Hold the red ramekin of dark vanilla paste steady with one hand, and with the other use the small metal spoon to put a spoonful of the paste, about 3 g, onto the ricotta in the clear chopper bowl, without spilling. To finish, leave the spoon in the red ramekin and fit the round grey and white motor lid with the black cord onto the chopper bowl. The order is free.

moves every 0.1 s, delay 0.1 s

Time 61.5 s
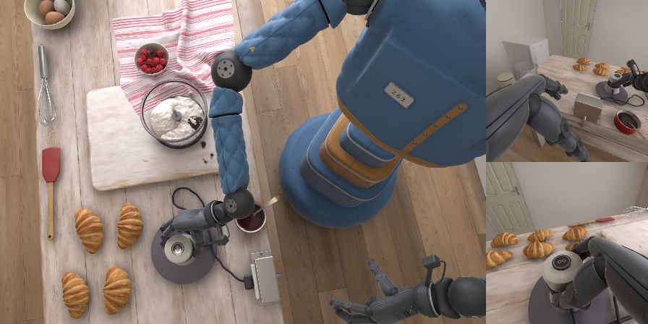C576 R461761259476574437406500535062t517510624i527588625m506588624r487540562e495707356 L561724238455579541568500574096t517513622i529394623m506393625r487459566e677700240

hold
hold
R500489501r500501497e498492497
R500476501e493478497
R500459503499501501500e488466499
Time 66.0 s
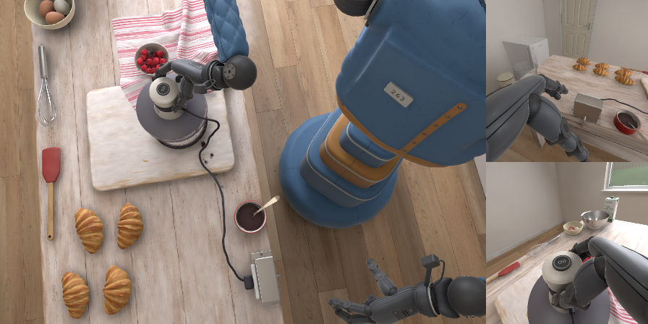C576 R455727349445575463444500583062t517510624i527588625m506588625r486543557e487681420 L560724238455579541568500574096t517513622i529394623m506393625r487459566e677700240

R503502500
R502502501t505536492
R502502501
R502502501
R502502500
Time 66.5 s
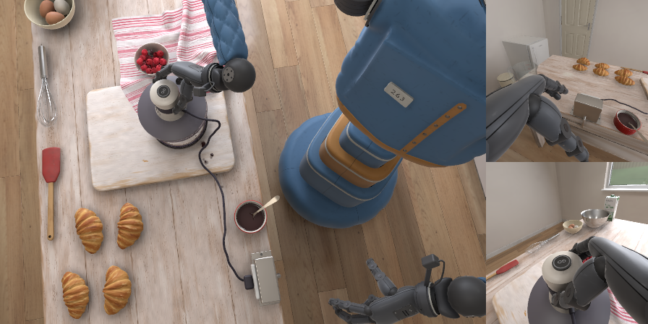C576 R455729349446576463444500583062t518510624i527588625m506588625r486543557e486682420 L560724239455579541568500574096t517513622i529394623m506393625r487459566e677700240

R502502500
R502503501
R502504501
hold
R501497501
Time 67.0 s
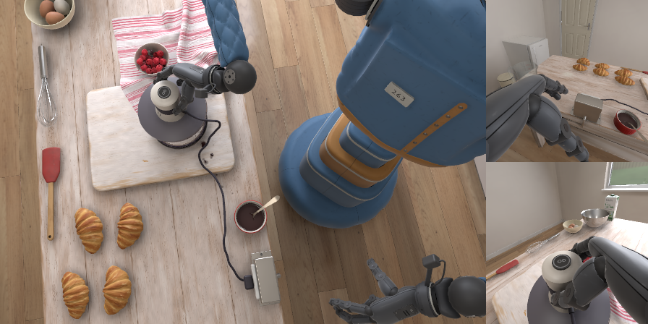C576 R455730349445575463444499583062t519510624i527589625m506588624r486543557e486683419 L561724238455579541568500574096t517513622i529394623m506393625r487459566e676700240

hold
hold
Rt502535492
hold
hold
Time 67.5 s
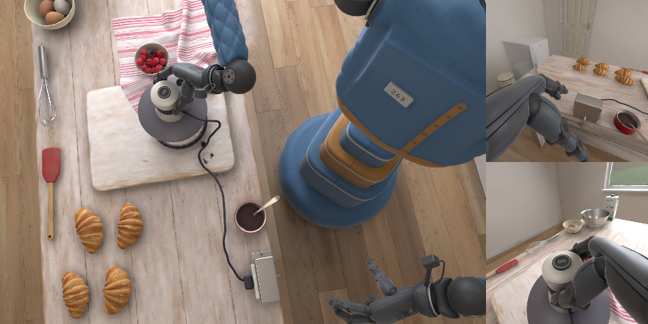C576 R455730349446576464444499583062t518510624i527588625m506588625r486543557e486682419 L560724238455579541568500574096t517513622i529394623m506393625r487459566e676700240

hold
hold
R502497501
hold
hold
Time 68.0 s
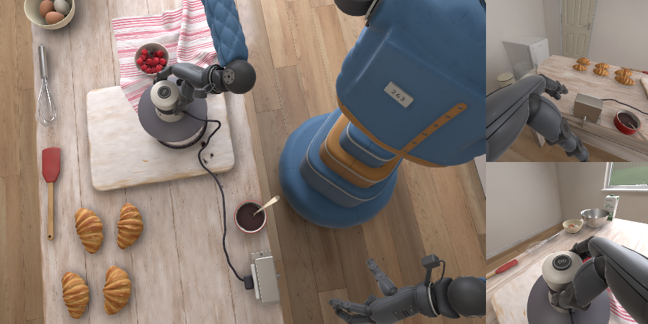C576 R455730349446576464444500583062t517510624i527588625m506588625r486543557e486682420 L560724238455579541568500574096t517513622i529394623m506393625r487459566e677700240

hold
hold
hold
R502497501
hold
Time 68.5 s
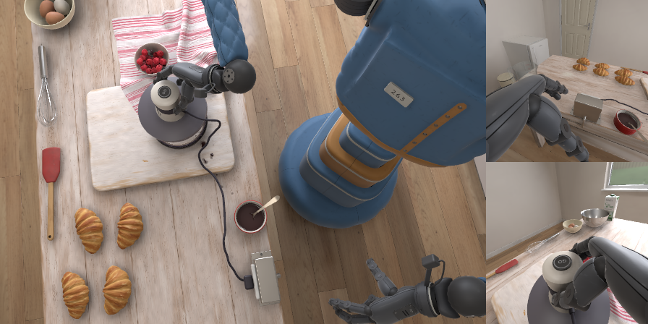C576 R455730349446576464444500583062t517510624i527588625m506588625r486543557e486682420 L560724238455579541568500574096t517513622i529394623m506393625r487459566e677700240

R501498500t503530495i499485499m500485498
Rt501513499i500494500m500493499
Rt500499500i500501500m500501500
Rt500499500i500501500
Rt500499500i500502500m500502500
